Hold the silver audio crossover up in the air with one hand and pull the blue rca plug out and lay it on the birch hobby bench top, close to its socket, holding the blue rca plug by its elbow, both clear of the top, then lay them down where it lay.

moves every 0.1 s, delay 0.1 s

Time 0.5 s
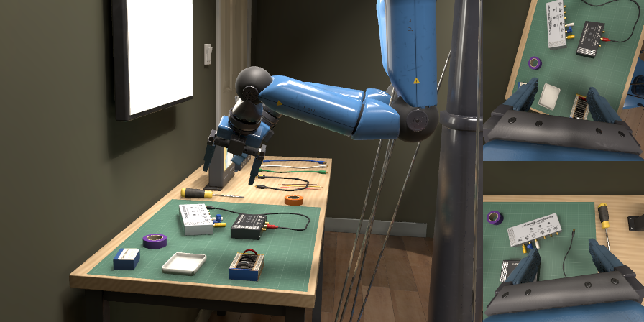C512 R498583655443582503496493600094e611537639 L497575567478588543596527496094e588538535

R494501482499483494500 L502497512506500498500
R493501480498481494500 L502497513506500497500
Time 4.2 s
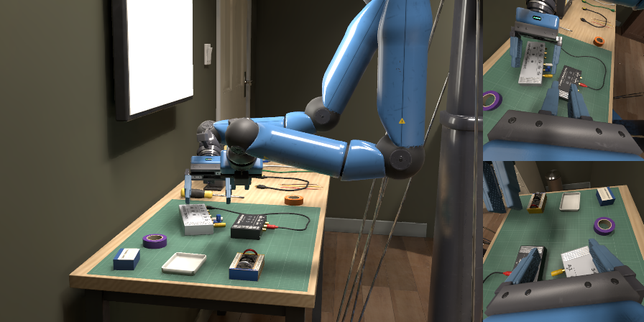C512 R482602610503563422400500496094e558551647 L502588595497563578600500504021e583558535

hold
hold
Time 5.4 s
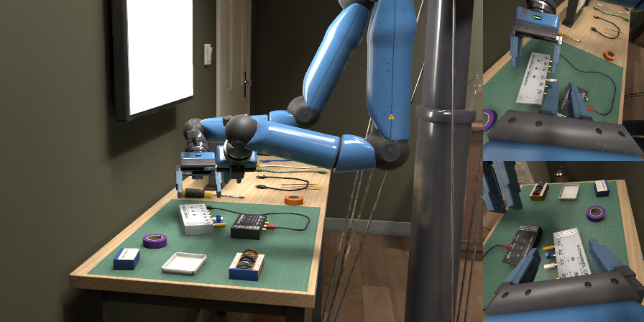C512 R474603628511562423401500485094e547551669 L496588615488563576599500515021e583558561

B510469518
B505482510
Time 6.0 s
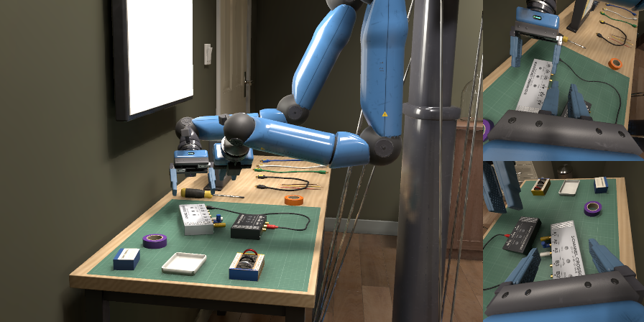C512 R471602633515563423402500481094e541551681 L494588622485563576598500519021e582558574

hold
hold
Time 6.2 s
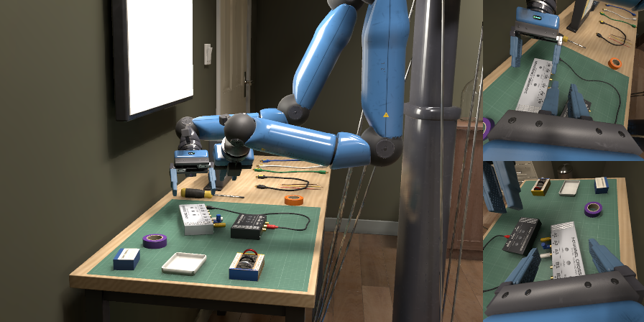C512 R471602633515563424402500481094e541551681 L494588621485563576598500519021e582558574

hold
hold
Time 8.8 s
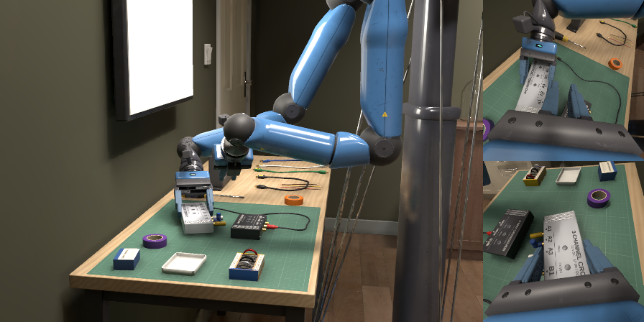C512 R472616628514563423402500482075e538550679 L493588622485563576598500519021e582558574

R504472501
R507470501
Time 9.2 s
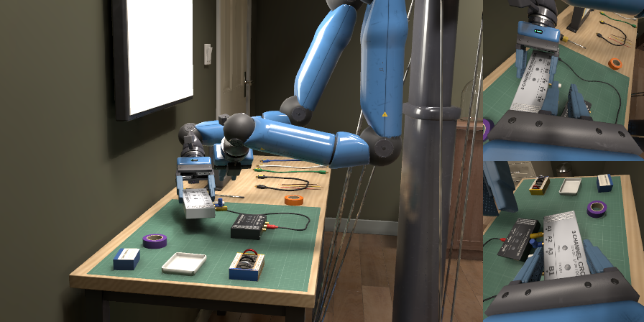C512 R473606628514563424402500482075e544552680 L493588622485563576598500519021e582558574

R508482501
R505487501
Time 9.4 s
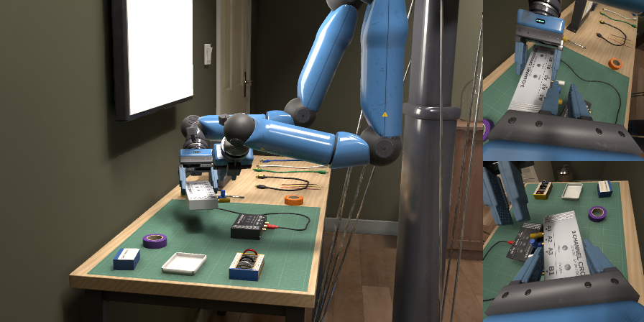C512 R476600628514563424402500482075e547553680 L493588622485563576598500519021e582558574

R503493501
hold
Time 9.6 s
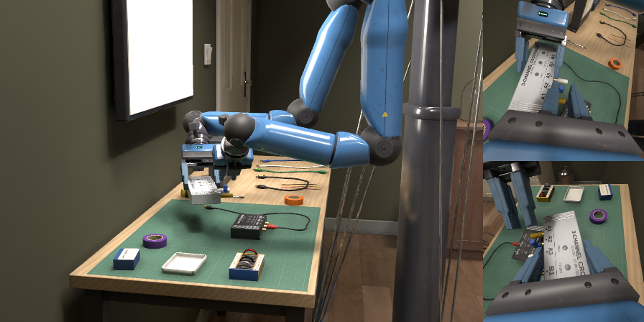C512 R477597629514563423402500482075e548554680 L493588622485563576598500519021e582558574

hold
hold
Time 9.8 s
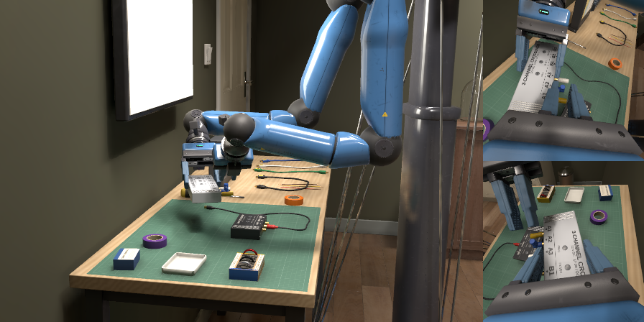C512 R477596629514563423402500482075e548554680 L493588622485563576598500519021e582558574

R500498500 L500503503
L500507506
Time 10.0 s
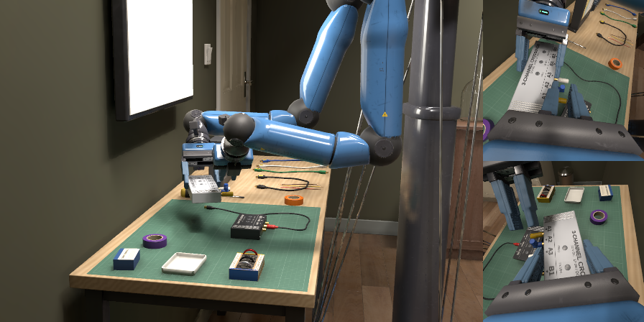C512 R477596629514563423402500482075e548554680 L493588622485563576598500519021e582558574

L500510508
L499511508500500501500
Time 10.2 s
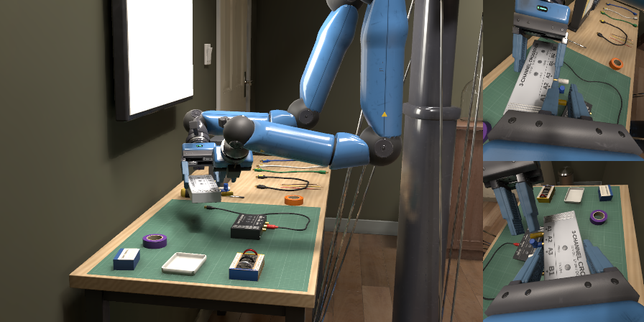C512 R477596629514563423402500482075e548554680 L493590624485563576598500519021e582558574

L499509507
L499507505
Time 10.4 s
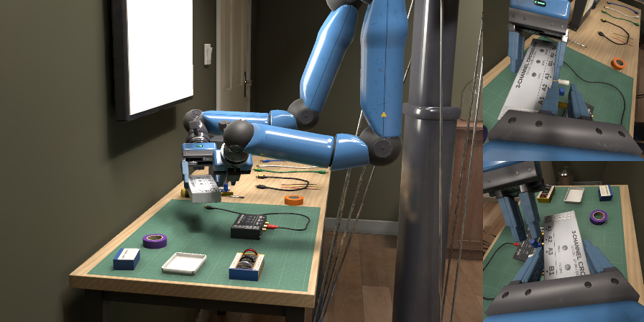C512 R477596629514563423402500482075e548554680 L493593625485563576598501519021e582558574

L500505504
L500504503
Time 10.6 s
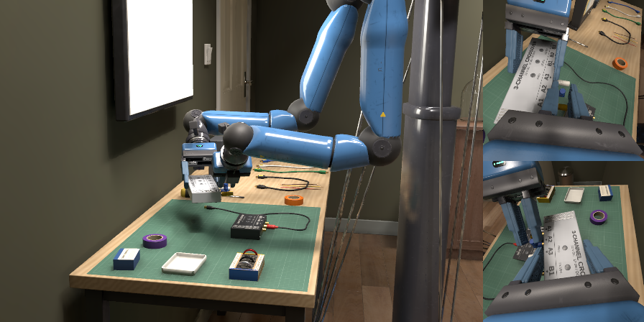C512 R477596629514563423402500482075e548554680 L493594626485563576598501519021e581558574

hold
hold
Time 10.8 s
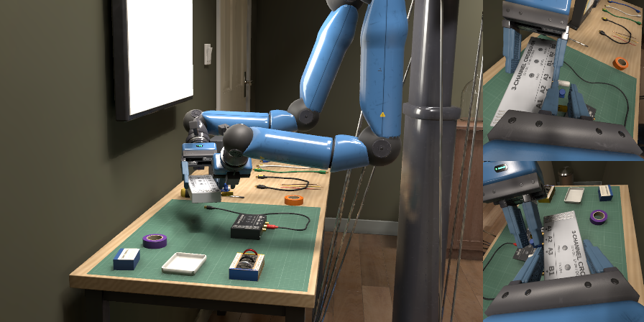C512 R477596629514563423402500482075e548554680 L493595627485563576598501519021e581558574

L501499500500500500479
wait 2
L500500500
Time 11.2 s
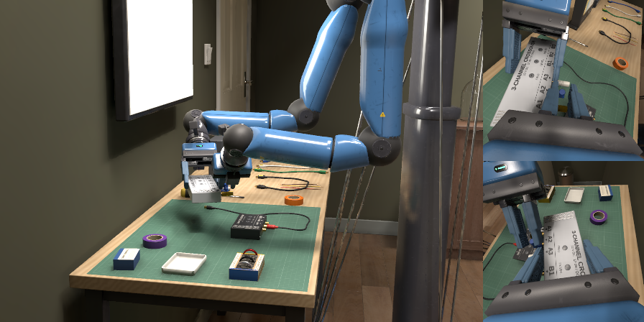C512 R477596629514563423402500482075e548554680 L493595627485563576598501519021e581558574

hold
hold
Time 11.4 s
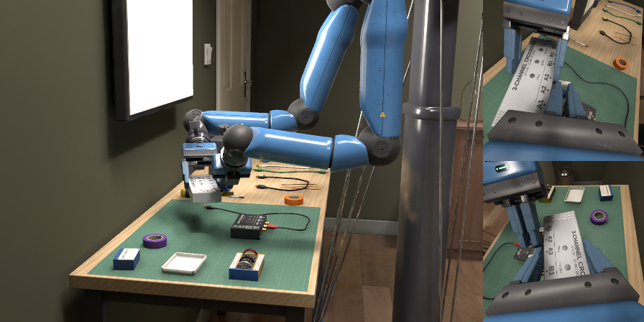C512 R477596629515563423402500481075e548554680 L493595627485563576598501519011e581558574

hold
L503499501501500498500
L506499502501499497500
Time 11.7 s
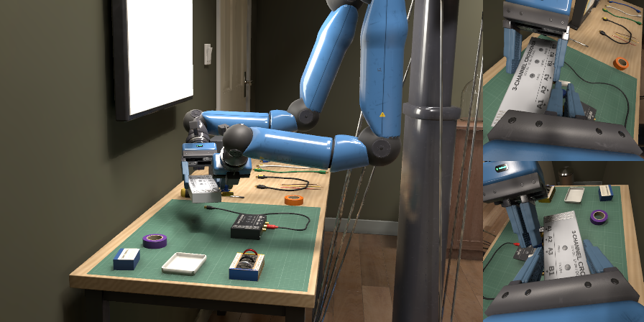C512 R477596629514563423402500481075e548554680 L493595627485563576598501519011e581558574

L508499502501499496500
L509499502501500496500
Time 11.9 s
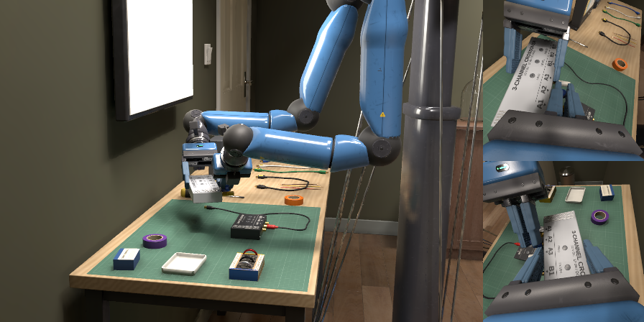C512 R477596629515563423402500481075e548554680 L493595627485563576598499520011e582558574

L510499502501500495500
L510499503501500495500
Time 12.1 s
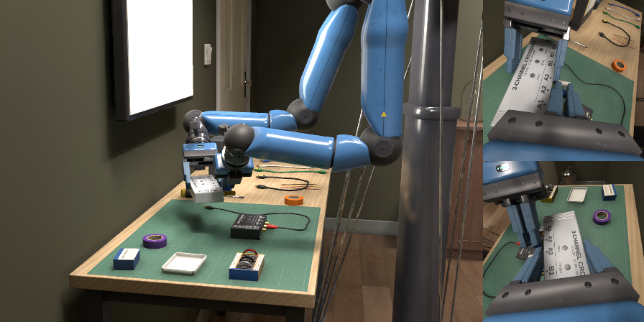C512 R478596629517562424402502480075e548554680 L494595627485563576598498521011e582558574

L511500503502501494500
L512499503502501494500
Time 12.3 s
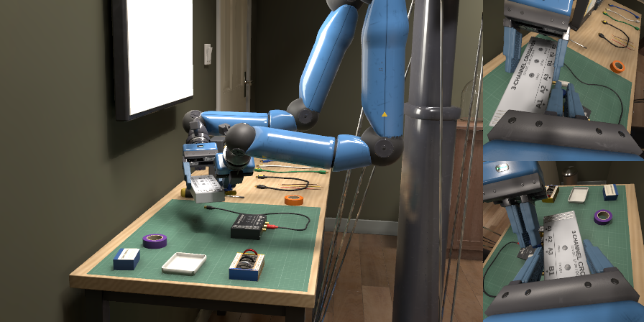C512 R478596629518562424402502479075e547554680 L495594628485563576597495522014e583558574

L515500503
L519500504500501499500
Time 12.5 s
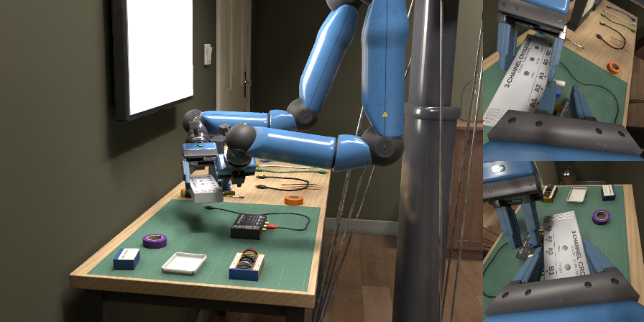C512 R478596629517562424402501480075e548554680 L496594628488563577597492522034e583558574

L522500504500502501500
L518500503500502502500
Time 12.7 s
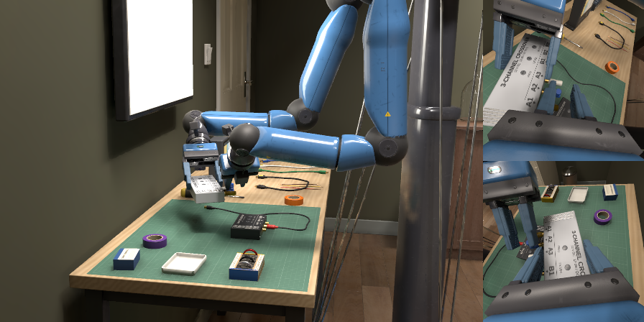C512 R477596629516562423402501480075e548554680 L500595629488563577597491522021e586558573

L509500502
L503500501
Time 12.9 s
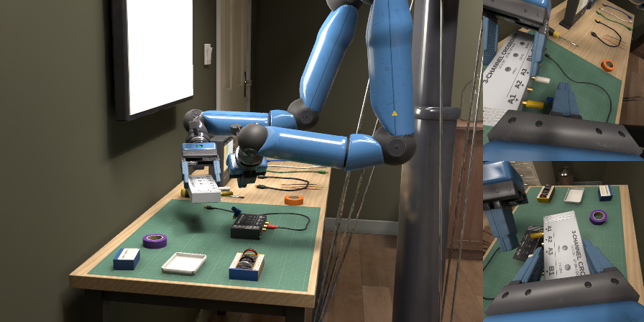C512 R477596629514563423402500482075e548554680 L504595630488563577598493521000e590557572

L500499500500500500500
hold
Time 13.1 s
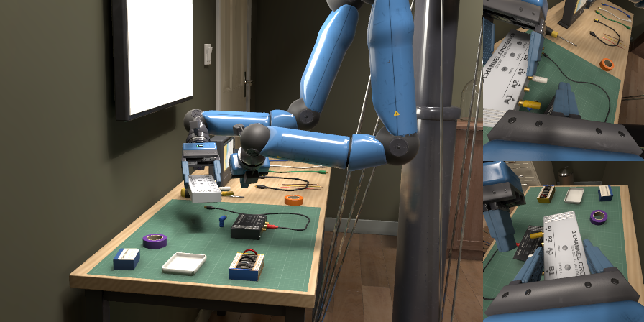C512 R477596629514563423402500482075e548554680 L505595630488563577598493521000e591557572

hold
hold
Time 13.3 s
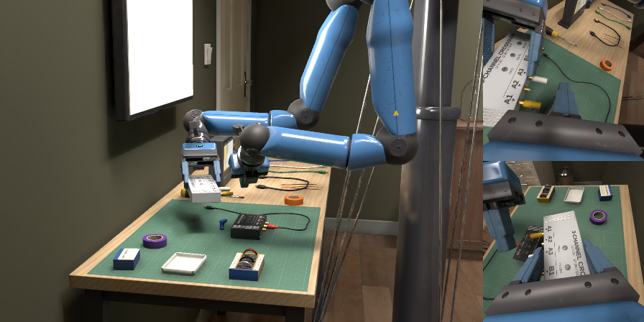C512 R477596629514563423402500482075e548554680 L504594630488563577598493521000e591557572

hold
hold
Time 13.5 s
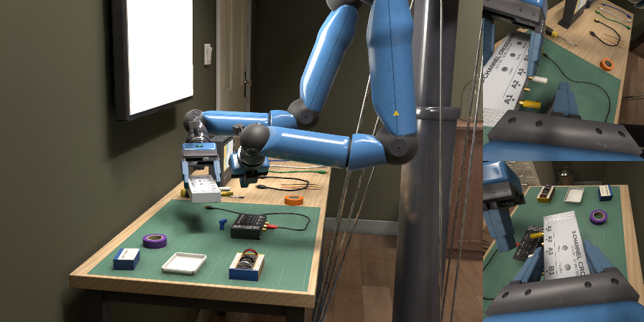C512 R477596629514563423402500482075e548554680 L504594630488563577598493521000e591557572

R498499512500503500500 L498501499500502500500
R495499524500507500500 L496503497500505501524
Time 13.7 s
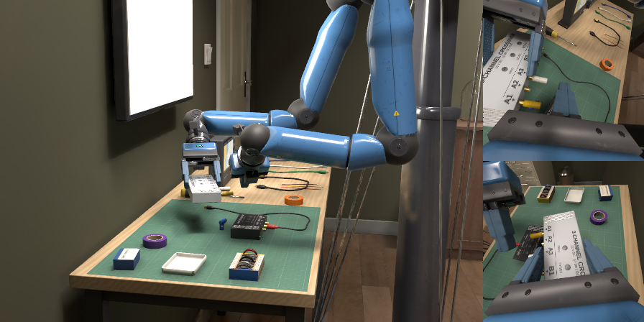C512 R477596629514563423402500482075e548554680 L505594630488563577598493521000e591557572

R493499535499509500500 L494506494499508501500
R492498541500511500500 L492508492499511501500
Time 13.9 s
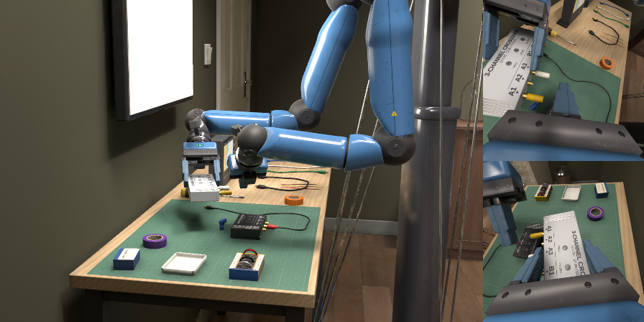C512 R476596634510563423401500487075e550554682 L504595629490563577598494517000e589557573

R491499544500512500500 L489510491499514501500
R491499543500512500500 L488512490499515502500
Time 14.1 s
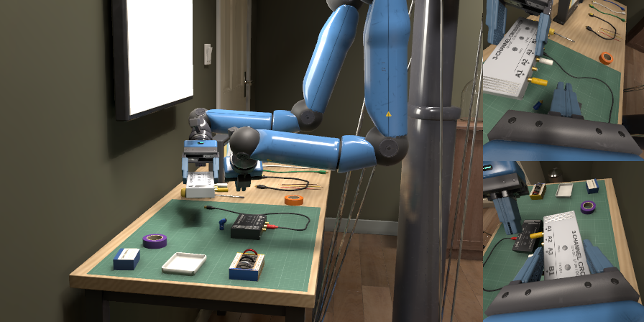C512 R474596640506562422400500492075e552555684 L502596628495563577599494512003e584558574

R492499539500511500500 L487512488498516502500
R493499534500509500500 L487512488498516502500
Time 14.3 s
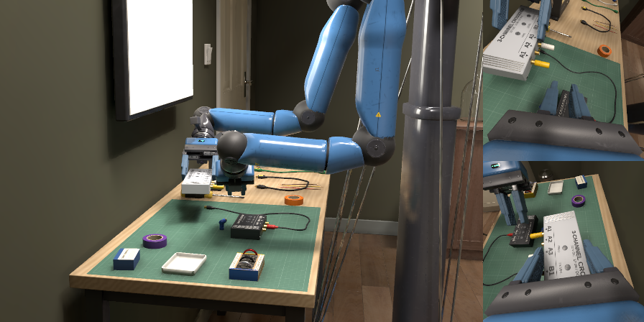C512 R472596653497562422400500504075e553555686 L499600625504563577600496497024e576558575

R494499527500507500500 L488512488499516502500
R496499519500505500500 L488512487499516501500
